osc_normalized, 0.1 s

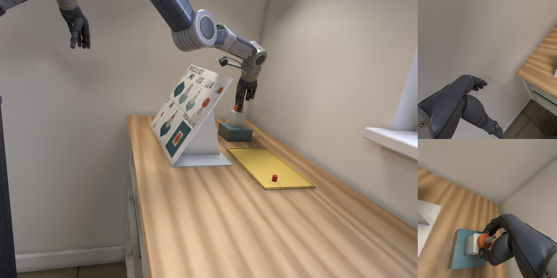R 675 -340 969, 0 0 -100, 93 37 0, 29, tips 15 24 124, 23 68 125, 7 67 125, -10 40 63, -21 39 57. L 387 199 1131, 0 0 -100, -91 -42 0, 96, tips 15 12 123, 21 -106 124, 4 -106 125, -13 -107 122, -28 -104 102. Base. Camera -421 -699 1184, 88 38 -30, 43 -90 12

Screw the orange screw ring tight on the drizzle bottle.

[0.000, 0.000, 0.000, 0.001, 0.001, -0.007, 0.72, 0.000, 0.014, -0.006, 0.000, -0.006, -0.005, -0.003, -0.009, -0.003, 0.000, 0.000, 0.000, 0.000, 0.003, -0.007, 0.000, 0.000, 0.000, 0.000, 0.000, 0.000, -1.00, 0.000, 0.000, 0.000, 0.000, 0.000, 0.000, 0.000, 0.000, 0.000, 0.000, 0.000, 0.000, 0.000, 0.000, 0.000, 0.000, 0.000, 0.000]
